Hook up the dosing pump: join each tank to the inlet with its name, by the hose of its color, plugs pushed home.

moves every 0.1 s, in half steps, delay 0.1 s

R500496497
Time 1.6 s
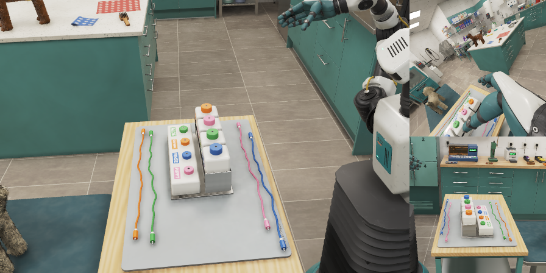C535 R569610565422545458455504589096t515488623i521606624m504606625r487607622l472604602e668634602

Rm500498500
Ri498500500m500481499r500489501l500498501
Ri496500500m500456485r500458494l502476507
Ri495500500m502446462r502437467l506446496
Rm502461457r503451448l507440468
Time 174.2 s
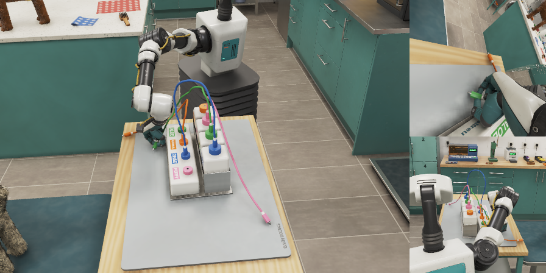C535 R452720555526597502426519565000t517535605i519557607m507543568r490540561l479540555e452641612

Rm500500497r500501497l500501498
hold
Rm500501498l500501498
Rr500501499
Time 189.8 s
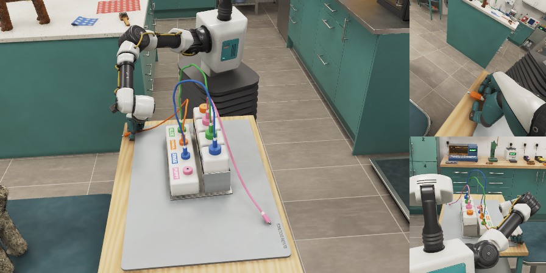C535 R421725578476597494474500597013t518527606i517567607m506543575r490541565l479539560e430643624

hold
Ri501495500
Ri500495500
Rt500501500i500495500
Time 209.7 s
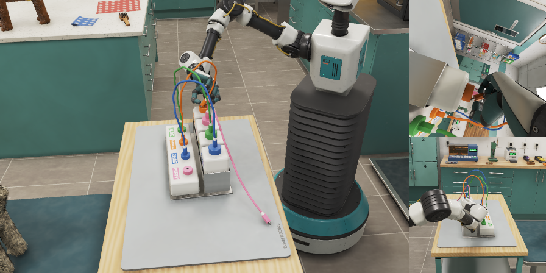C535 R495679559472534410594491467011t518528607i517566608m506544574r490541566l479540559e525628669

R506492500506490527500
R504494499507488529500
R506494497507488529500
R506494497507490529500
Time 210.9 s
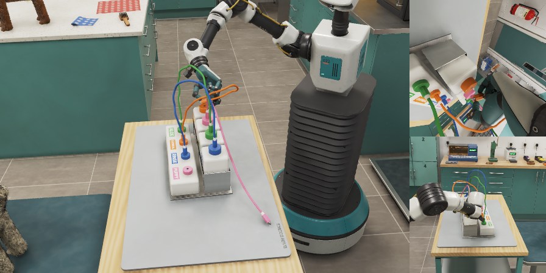C535 R496677558474530408588547490011t518528607i517565608m506544574r490541566l479540559e529622667

hold
hold
hold
Ri500500501
hold
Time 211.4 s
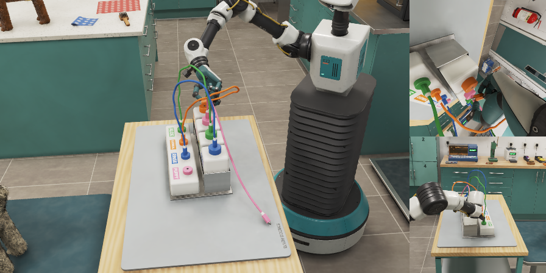C535 R496677557474530408587549492011t518528607i518565607m506544574r490541566l479540559e529622666

hold
hold
Ri500500499
hold
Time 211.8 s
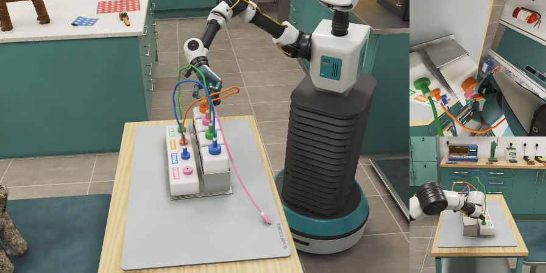C535 R496677557474530408587549492011t518528607i517565608m506544574r490541566l479540559e529622666

R504494502500498506500
R504492502502496514500
R504490502505494520500
R501488501506494524500
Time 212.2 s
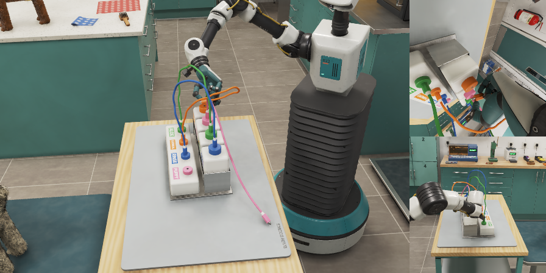C535 R496677557474529408585553493011t518528607i518566608m506544574r490541566l479540559e529621666

R500486503506494527500
R501484504506492527500
R501484504506492527500
R500484503506492527500
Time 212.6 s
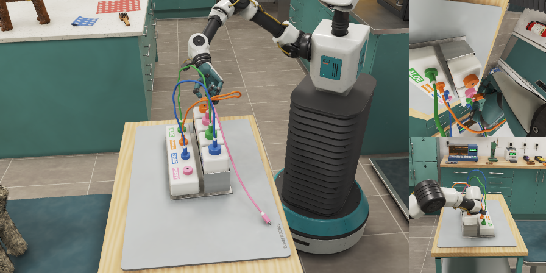C535 R496675558473528408574568499011t518528607i518566608m506544574r490541566l479540559e531619667

R500486503507492529500
R503488503507492529500
R506490503506492527500
R508492500506492527500
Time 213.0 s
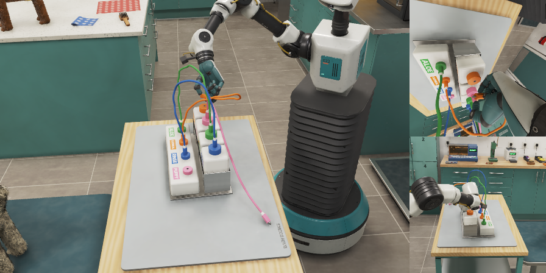C535 R495672558473526407558581506011t518528607i518566608m506544574r490541566l479540559e533617667

R507496499504494526500
R507496499505494520500
R506496500504496513500
hold
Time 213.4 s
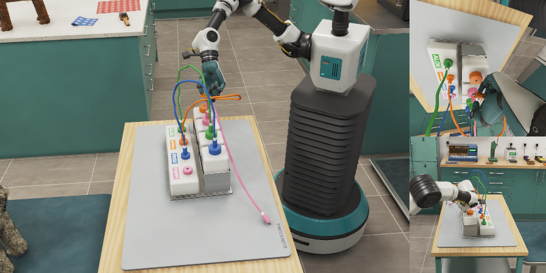C535 R496672558474525407543590512011t518528607i518566608m506544574r490541566l479540559e535614667

hold
hold
hold
hold
R501496510506500503500
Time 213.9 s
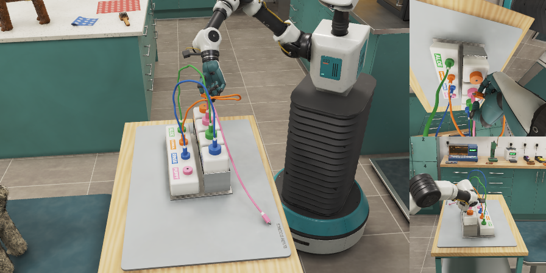C535 R496672558474525407541591513011t518528607i518566608m506544574r490541566l479540559e535614667

R498496518513498505500
R496496525518498505500
R496498528521500505500
R494498529522500504500
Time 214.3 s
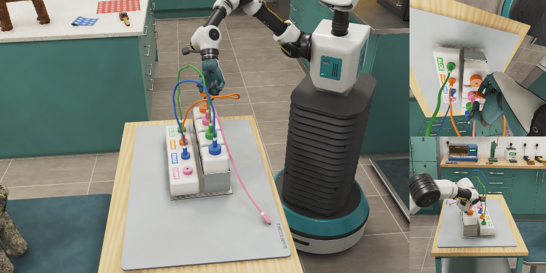C535 R495672561474531409538590520011t518528607i518566608m506544574r490541566l479540559e536613667

R496498531524500505500
R496500531522498507500
R496502528521498505500
R496504528521498505500
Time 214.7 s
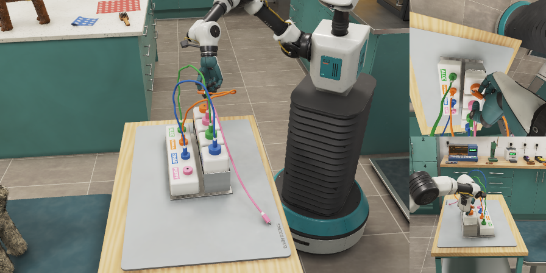C535 R494673568473544414534588534011t518528607i518566608m506544574r490541566l479540559e537612667

R496506528521500505500
R497506527521500505500
R496506525520500504500
R498506521517498504500
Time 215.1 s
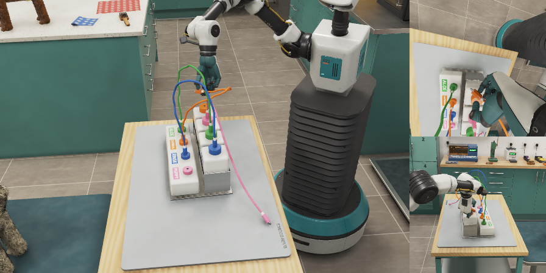C535 R492675574472555422531583547011t518528607i518566608m506544574r490541566l479540559e538611665

R498506515511498503500
hold
R503498503
hold
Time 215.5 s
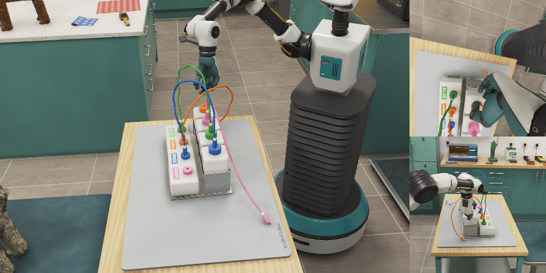C535 R491677577471561426528579554011t518528607i518566608m506544574r490541566l479540559e538611664

hold
hold
hold
hold
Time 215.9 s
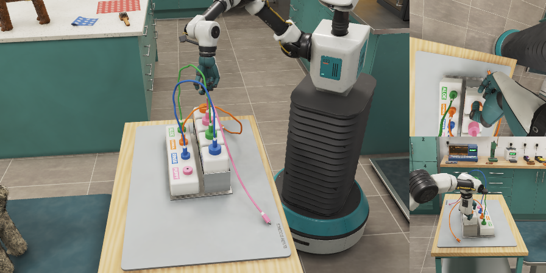C535 R491677577471561426528579554011t518528607i518566608m506544574r490541566l479540559e538611664

hold
hold
hold
hold
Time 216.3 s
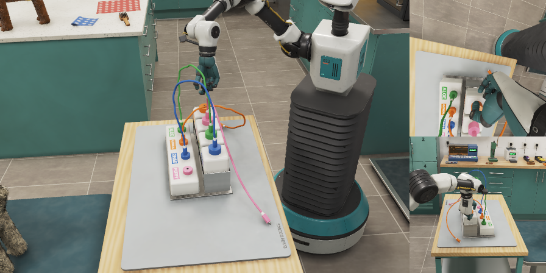C535 R491677577471561426528579554011t518528607i518566608m506544574r490541566l479540559e538611664

hold
hold
R519494521502500496500t500499499i500501500
R533492543502500493500
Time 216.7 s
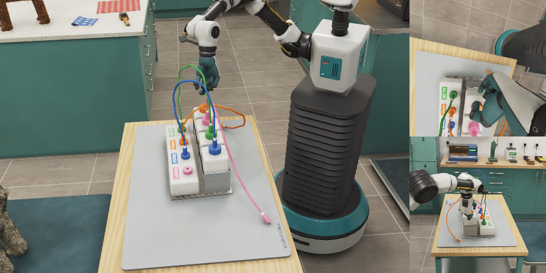C535 R491677577471561426528579554011t518528607i518566608m506544574r490541566l479540559e538611664

R549486566502500490500t500499500
R557484578505500487500
R561484579506502489500
R559488574508502490500
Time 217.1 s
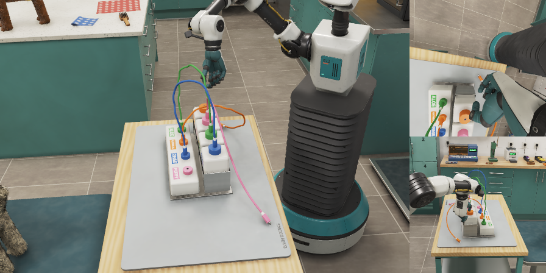C535 R500676589475564427534576555013t518527606i518566608m506544574r490541566l479540559e539611678

R548490559506500492500
R536492543506500492500
R520494522
hold
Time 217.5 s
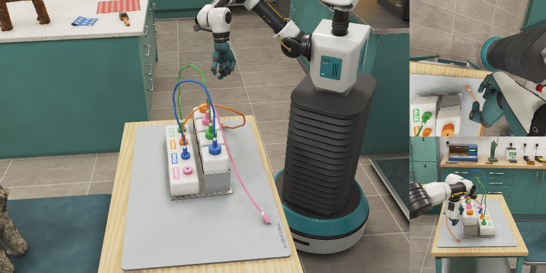C535 R509674602479568430538572558013t518527606i518567608m506544574r490541566l479540559e538614692

R504496502
hold
hold
R503496500
